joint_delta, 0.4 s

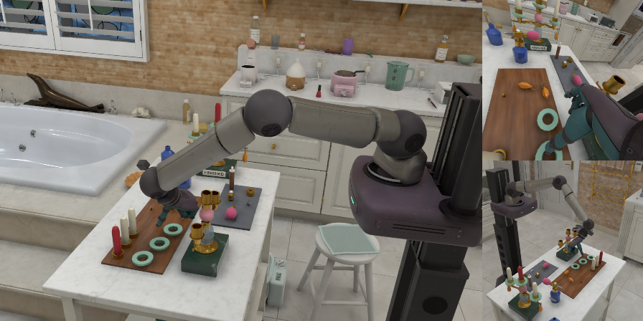R joints -25 78 -30 60 -7 66 153, 632 -31 899, 26 -22 -94, -64 -77 0, 71, tips 15 -12 123, 15 104 124, 6 44 76, -10 40 66, -21 39 59. Torso joints 822. Base. Camera 311 981 1602, 12 -89 -44, -99 -15 4

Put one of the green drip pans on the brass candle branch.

R510529499470501501505481t500515501i500486501m500500498r500500500l501500499
